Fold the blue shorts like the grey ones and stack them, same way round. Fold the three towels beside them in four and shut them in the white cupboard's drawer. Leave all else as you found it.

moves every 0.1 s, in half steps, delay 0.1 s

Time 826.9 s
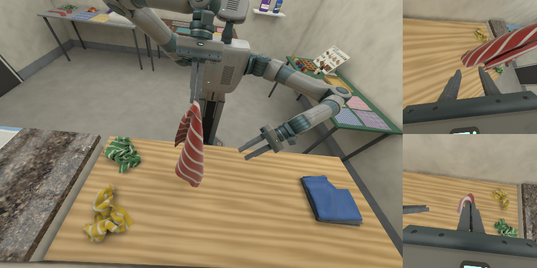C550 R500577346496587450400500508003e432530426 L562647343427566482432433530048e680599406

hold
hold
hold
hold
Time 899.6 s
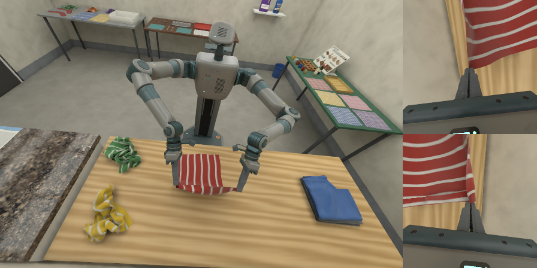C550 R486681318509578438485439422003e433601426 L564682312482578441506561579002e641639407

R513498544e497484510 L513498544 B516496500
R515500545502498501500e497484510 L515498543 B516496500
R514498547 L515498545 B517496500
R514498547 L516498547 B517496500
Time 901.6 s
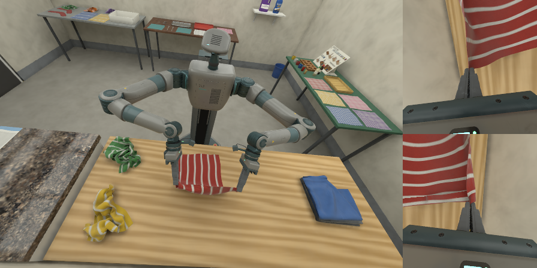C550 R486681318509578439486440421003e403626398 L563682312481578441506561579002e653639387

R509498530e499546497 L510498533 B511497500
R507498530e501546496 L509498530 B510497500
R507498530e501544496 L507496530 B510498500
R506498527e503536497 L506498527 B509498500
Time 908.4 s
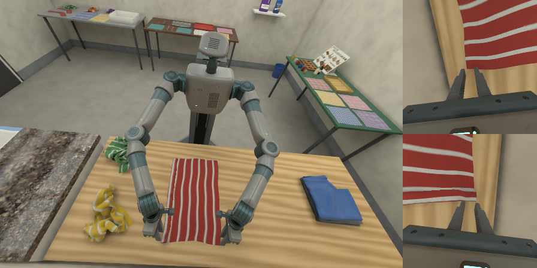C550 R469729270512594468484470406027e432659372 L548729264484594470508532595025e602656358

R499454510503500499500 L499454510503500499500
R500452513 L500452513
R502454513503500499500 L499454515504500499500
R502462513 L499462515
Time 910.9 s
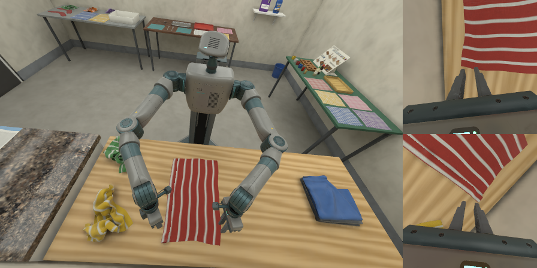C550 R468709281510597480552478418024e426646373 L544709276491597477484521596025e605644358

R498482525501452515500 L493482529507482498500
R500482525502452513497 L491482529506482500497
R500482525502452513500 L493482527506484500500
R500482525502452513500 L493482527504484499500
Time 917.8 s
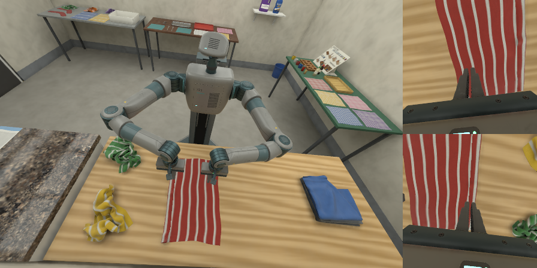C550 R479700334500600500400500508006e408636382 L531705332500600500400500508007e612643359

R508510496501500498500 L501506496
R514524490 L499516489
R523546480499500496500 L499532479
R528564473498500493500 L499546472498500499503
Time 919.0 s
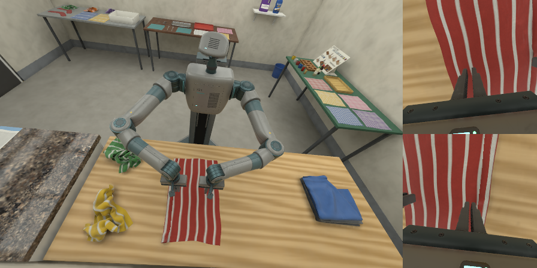C550 R486726325509600500401509507006e414652379 L530727322500600500400500508012e607655359

R502554494 L500554494
R501538496 L501542496500500500500
R501522498 L501524498
hold
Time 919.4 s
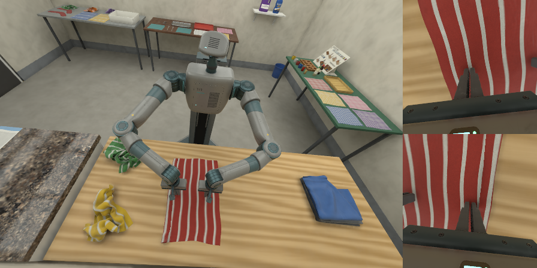C550 R486735323510600500401510507006e415657379 L530735321500600500400500508005e606659360

hold
L501500503
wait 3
L499500502
L499502502
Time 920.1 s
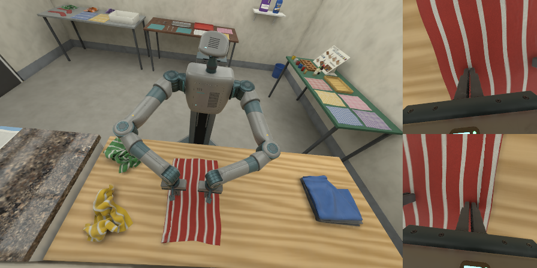C550 R486736323510599499401510507006e415658380 L530737321500600500400500508005e606660360

hold
L501504503
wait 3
L502502501
hold
hold
R497500501
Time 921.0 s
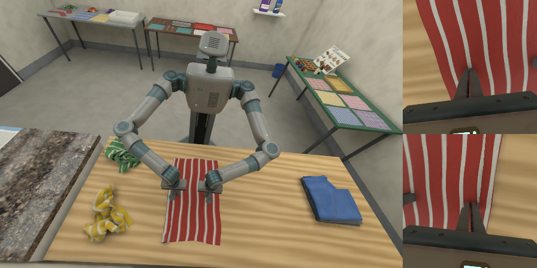C550 R486736323510599499401510507006e416658380 L530737321500600500400500508005e606661360

R491500501501502498500 L501502503
R482502503
R478502503
R475500505
R473498504
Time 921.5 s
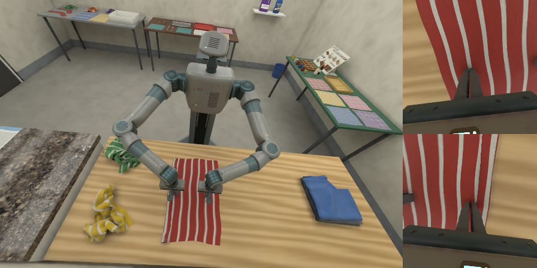C550 R484736323511599499401511508006e414658381 L530737321500600500400500508005e606661360

R472498503
R470498503
R471498505
R469498505
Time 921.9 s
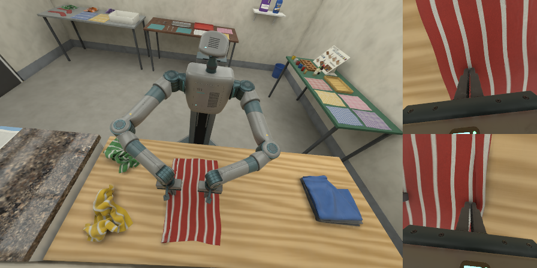C550 R479736324511599499401511508006e411658382 L530737321500600500400500508005e606661360

R471498505
R472498503
R472498503
R470498503
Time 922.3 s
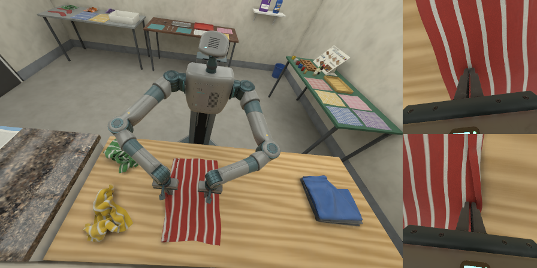C550 R475736324511599499401511508006e407657384 L530737321500600500400500508005e606661360

R472498503
R472498503
R471498505
R471498505
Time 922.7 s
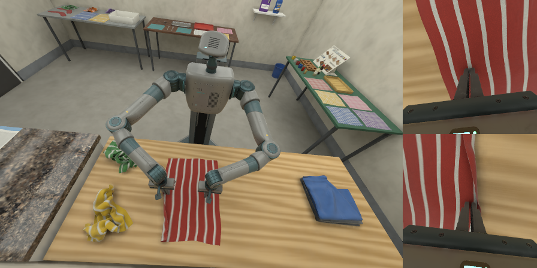C550 R470736324511599499401511508006e405657386 L530737321500600500400500508005e606661360

R473498504
R478498503
R480498502
R486498504
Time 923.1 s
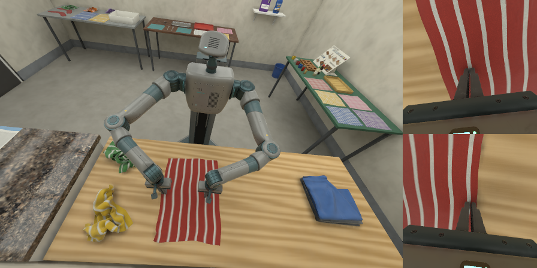C550 R465736325511599499401511508006e402657388 L530737321500600500400500508005e606661360

hold
R497498503
hold
hold
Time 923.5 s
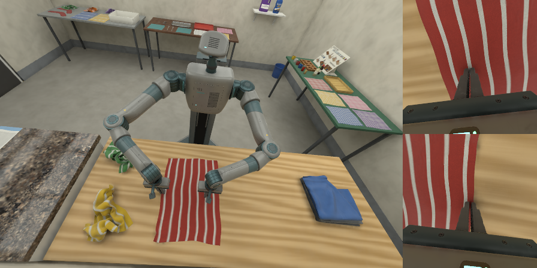C550 R463736325511599499401511508006e401657389 L530737321500600500400500507005e606661360

hold
R500482500499506502500 L504484501500508500504
R500466500501516504505 L506466502500518500506
R500448500501528509500 L508444501500530500500
R499438502503538511505 L512432502500538500505
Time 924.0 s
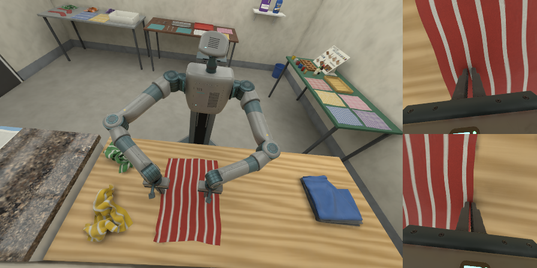C550 R463735325510599499401510511011e400656389 L531736321500600500401500511011e606660360

R499438502503544509500 L512436502500544500500
R501448503503546505504 L514444502500548500504
R501456503501548503500 L514456502500550500500
R501462503501548503504 L515460501500550500505
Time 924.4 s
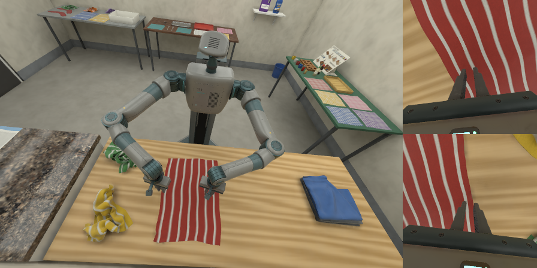C550 R463726325505600499406505532020e401651388 L532726321500600500405500533020e608654359

R501462503501550503500 L514462502500550500500
R501464503502550501505 L514464502500548500504
R503466503502550501500 L514468502500548500500e505474497
R501468504502550501504 L515470501500548500504e505474497
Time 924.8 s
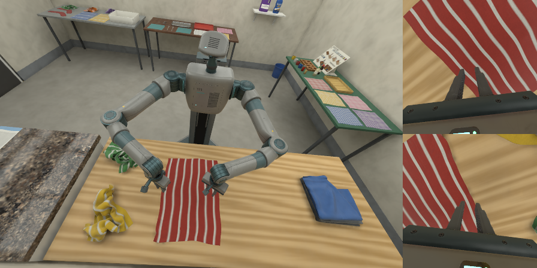C550 R463720325504600498418504556029e401648387 L534720321500600500418500557029e610651359

R503472505502548501500e504484495 L514472502500550500500e510482501
R503472505501548503505 L516472503500550500505e508486501
R503474503501548503500 L516474503500550500500e506486500
R505476504501550503504 L516476503500550500504
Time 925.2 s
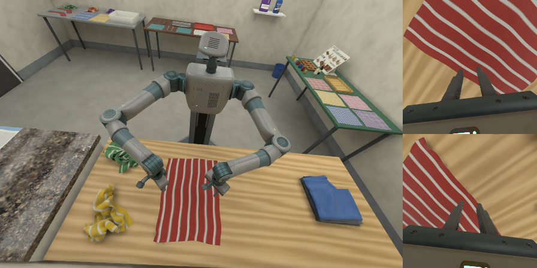C550 R463716325503600498436503576038e401646387 L536716321500600500436500577038e613647360

R504480506502550501500 L516480503500548500500
R504480506502550501504 L514482502500548500504
R504482506502550501500 L514484502500548500500
R506484506502548501504 L516484503500550500505
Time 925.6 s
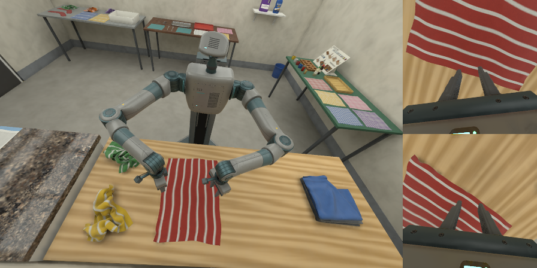C550 R464712326502600499459502591046e402644386 L539713321500600500459500591046e615645360

R506488506501548503500 L516486503500550500500
R508490507501548503504 L516488503500548500503
R508492507499546502500 L514492502500546500500
R508494507500542500500 L514494502500540500500
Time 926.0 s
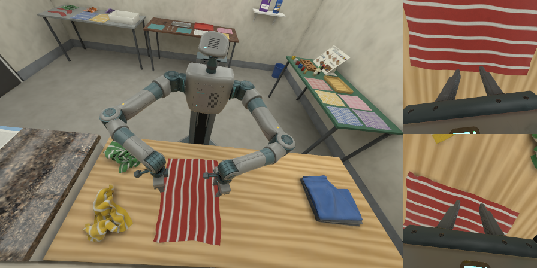C550 R465710326500600499484501599054e403643386 L541710321500600500485500599054e617644360

R506496506500532500500 L511496504500534500500
R504496506500524500500 L510498503500524500500
L505498504500516500500
R503498505500508500500
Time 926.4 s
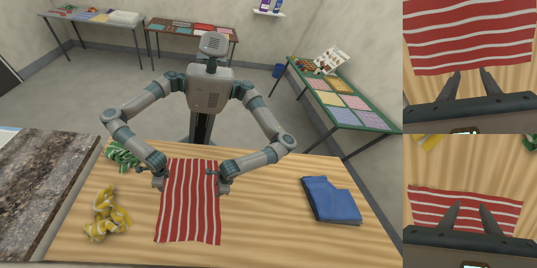C550 R466710327500600499504501600054e403643385 L543710321500600500505500600054e618644361

L501498503
R501498503
hold
hold
hold
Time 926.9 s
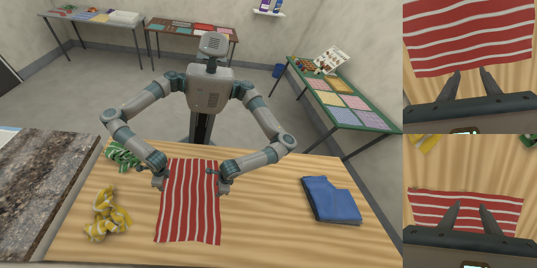C550 R466710327500600499508501600054e403644385 L543710321500600500508500600054e618644361

R499506502 L503506503
R500516500 L503516503
R498530499 L507530504
R499540497 L510540503e503520503
R499546496 L511548504e505522504
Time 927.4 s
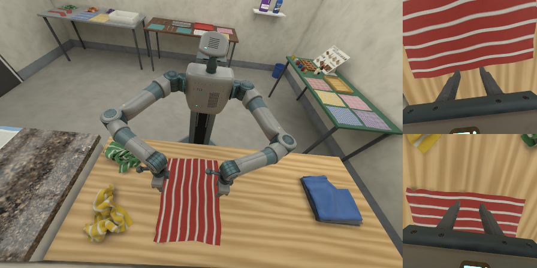C550 R465713327500600500508500600054e403645385 L543713321500600500508500600054e619645361

R499550496 L511550504500498500500
R497552495 L509552505
R497550495500500500500 L509550505
R497550495 L509550505
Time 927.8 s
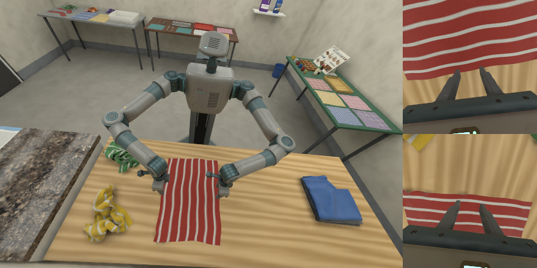C550 R465721326500600500508500600054e404649385 L545721322500600500508500600054e620648362

R497550497 L511550506
R497546497500500500500 L511546506
R497542497 L509542505
R499532497 L507534504
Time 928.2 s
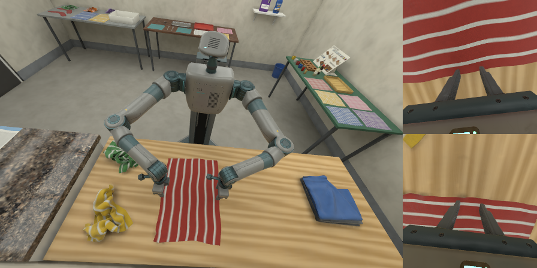C550 R465729325500600500508500600054e405653385 L546729322500600500508500600054e621653363

R499526497 L506524502
L503514503
hold
R501500503 L501502503
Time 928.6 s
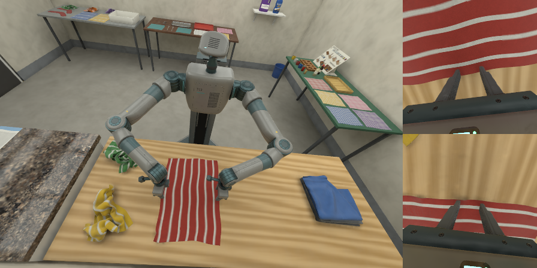C550 R464733324500600500508500600054e405655385 L547733322500600500508500600054e621656363

hold
hold
R501502503 L502504501
R499508502 L501508503498500499500
R499512502 L501512503
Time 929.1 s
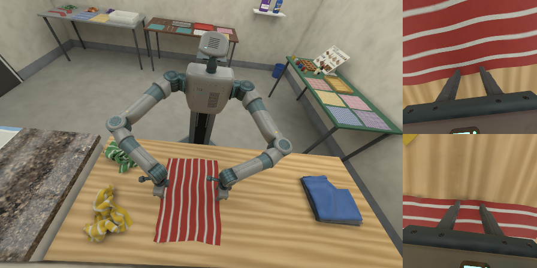C550 R465733324500600500508500600054e405656385 L547734322500600500508500600054e621656364

R499514502 L499512502
R501514503 L499514502
R501514503 L499514502
R501510503
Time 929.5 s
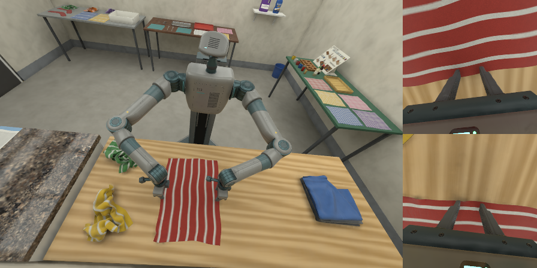C550 R464736324500600500508500600054e406657385 L547736322500600500508500600054e621657364

hold
L501502503
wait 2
R502500501
R502504501 L501504503
R501506503 L501506503
hold
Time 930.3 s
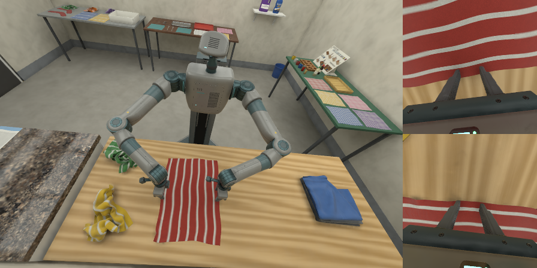C550 R464737324500600500508500600054e406658385 L547737322500600500508500600054e621658364

hold
R499508502
L501508503
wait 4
R501508503502500501500
L501506503
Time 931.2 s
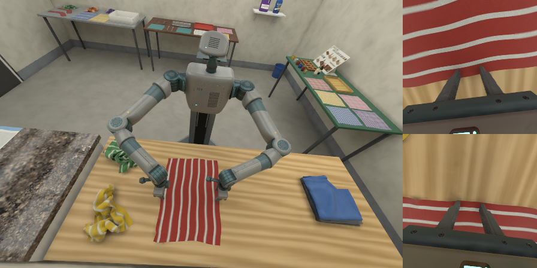C550 R464737324500600500508500600054e406658385 L547737322500600500508500600054e621658364

hold
R501506503
L501508503
hold
R501508503
L501506503
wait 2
R501508503500500500495 L501508503500500500495
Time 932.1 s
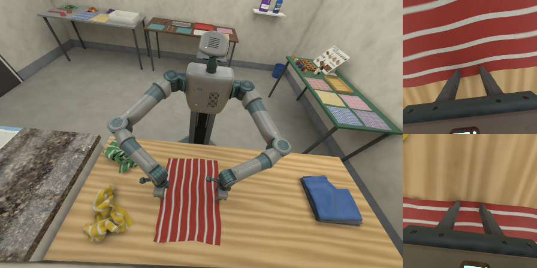C550 R464737324500600500508500600054e406658385 L547737322500600500508500600054e621658364

hold
hold
L502506501
R499508502503502499493 L502506501500500500494
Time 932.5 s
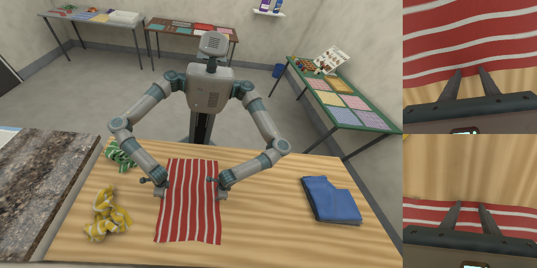C550 R465737324500600500508500600049e406658385 L547737322500600500508500600049e621658364

hold
R499508502500502500495 L501508503500500500494
R499508502500500500500
R499508504500500500494 L501508503500500500494
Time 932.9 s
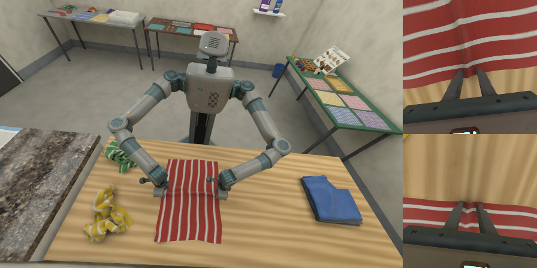C550 R465737324500600500508500600037e406658385 L547737322500600500508500600037e621658364

hold
R499508502502500501494 L501506503500500500495
hold
R499508502502500501495 L501508503500500500494
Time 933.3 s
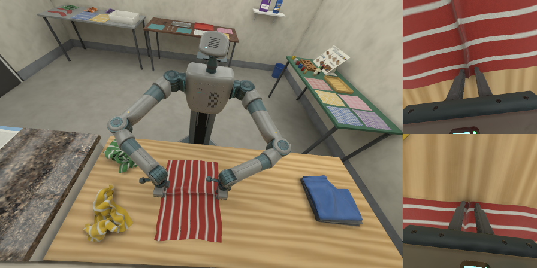C550 R465737324500600500508500600026e406658385 L547737322500600500508500600027e621658364

hold
R499508504500500500494 L501508503500500500494
hold
R499510504500500500494 L502506501500500500494
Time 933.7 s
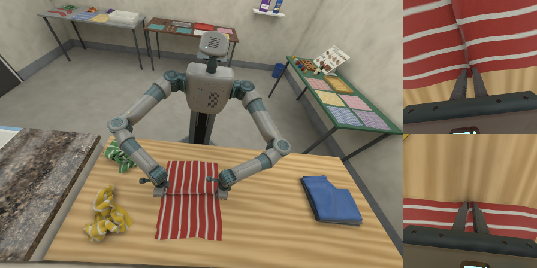C550 R465737324500600501508499600016e407658385 L547737322500600500508500600016e621658364

hold
R499508504502500501496 L501508503500500500497
hold
hold
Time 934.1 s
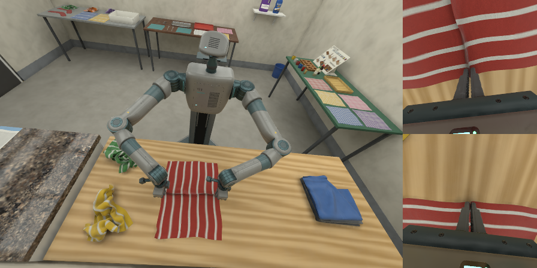C550 R465737324500600500508500600005e406658385 L547737322500600499508501600006e621658364

hold
R501510504
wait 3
R501492504500498500500 L501492503
R501474504 L501474503503500499500
R501448504500498500495 L501448503503498499495
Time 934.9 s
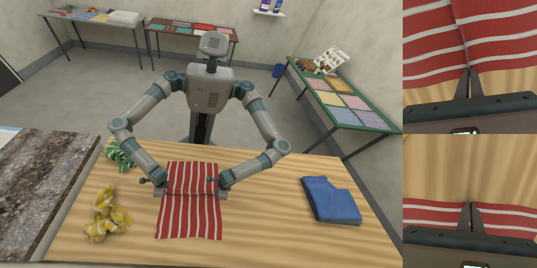C550 R465737324500600501508499600004e407658385 L547737322500600499508501600005e621658364

R501422504 L501424503
R500410506 L501412503
R500408506 L501410503
R499408504 L500410500
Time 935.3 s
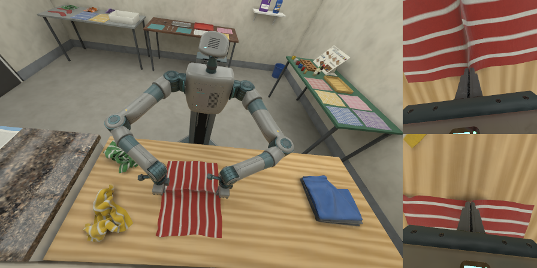C550 R465726325500600501507499600002e405653385 L547726322500600500507500600003e622654363

R501408503 L501410498
R501408503 L499408497e496450494
R501408504 L499408497e492446493
R501408504 L501408498
